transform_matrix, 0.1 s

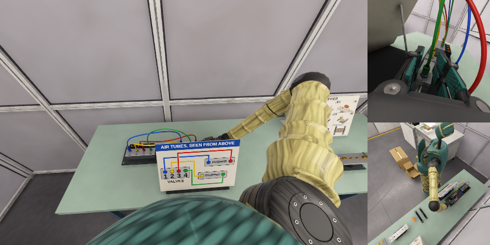R 512 -333 92, 28 96 -9, 96 -28 -1, 30. Base. Head -30 46. Camera 120 -42 834, 60 -35 -72, -50 -87 0
matrix: 0.031 0.960 0.277 0.512 0.084 -0.278 0.957 -0.333 0.996 -0.006 -0.090 0.092; gripper: 0.030
base: 0.000 0.000 0.000
head: -0.525 0.803

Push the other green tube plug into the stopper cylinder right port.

matrix: 0.033 0.960 0.276 0.511 0.103 -0.278 0.955 -0.335 0.994 -0.003 -0.108 0.092
